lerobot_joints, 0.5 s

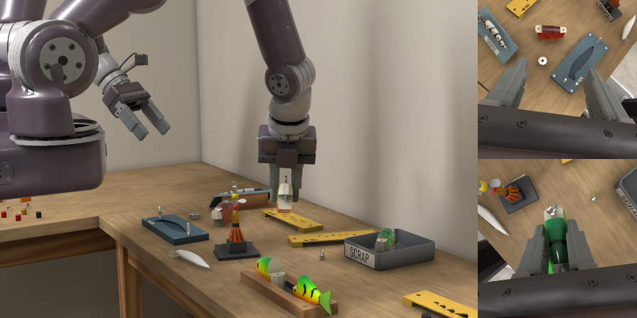R joints -2 49 -7 119 -117 -23 -121, 462 -94 139, 12 35 -93, 90 -44 -5, 26. L joints 53 29 26 103 55 55 26, 370 353 200, 41 -57 -71, -82 -58 -1, 71. Torso joints 850. Base. Camera -142 -1259 446, 40 90 -18, 91 -41 -3
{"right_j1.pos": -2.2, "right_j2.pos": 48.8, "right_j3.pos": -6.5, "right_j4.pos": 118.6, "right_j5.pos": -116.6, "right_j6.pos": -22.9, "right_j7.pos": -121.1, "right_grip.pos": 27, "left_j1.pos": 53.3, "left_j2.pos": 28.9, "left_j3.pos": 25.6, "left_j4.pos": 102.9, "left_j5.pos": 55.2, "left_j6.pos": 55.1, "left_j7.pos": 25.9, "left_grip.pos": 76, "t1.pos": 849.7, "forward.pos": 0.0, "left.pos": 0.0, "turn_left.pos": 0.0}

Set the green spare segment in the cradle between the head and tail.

{"right_j1.pos": 25.7, "right_j2.pos": 56.4, "right_j3.pos": -3.3, "right_j4.pos": 111.5, "right_j5.pos": -131.1, "right_j6.pos": -50.8, "right_j7.pos": -159.9, "right_grip.pos": 17, "left_j1.pos": 53.3, "left_j2.pos": 29.0, "left_j3.pos": 25.6, "left_j4.pos": 102.7, "left_j5.pos": 55.1, "left_j6.pos": 55.1, "left_j7.pos": 26.0, "left_grip.pos": 76, "t1.pos": 849.7, "forward.pos": 0.1, "left.pos": 0.0, "turn_left.pos": 0.0}
